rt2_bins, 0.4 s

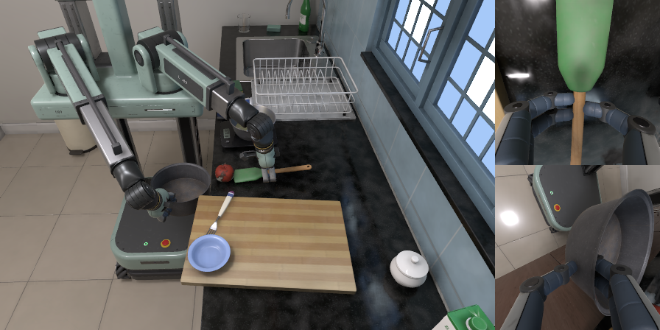R 430 190 807, -52 11 -85, -81 24 53, 0, tips 0 -8 144, 12 9 146, -12 8 146. L 342 535 869, -17 18 -97, -98 3 18, 9, tips 0 15 129, 12 -11 130, -12 -11 130. Camera 1162 439 1689, -73 2 -69, 3 100 -1

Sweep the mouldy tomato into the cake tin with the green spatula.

0 128 128 128 128 128 128 255 128 128 128 128 128 128 128 128 128 127 101 128 128 129 127 255 128 128 128 128 128 128 128 128 128
